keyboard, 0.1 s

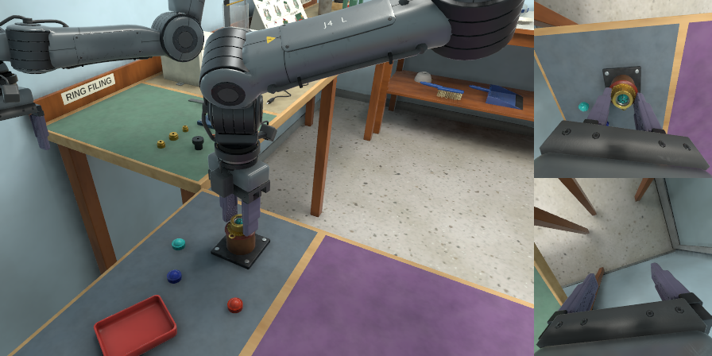R -508 417 699, 3 99 -16, -57 -12 -81, 94. L -43 446 522, 0 100 0, 73 0 -69, 41. Base. Camera 515, 0 57 82, 100 -1 0

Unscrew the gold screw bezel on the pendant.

L> e12
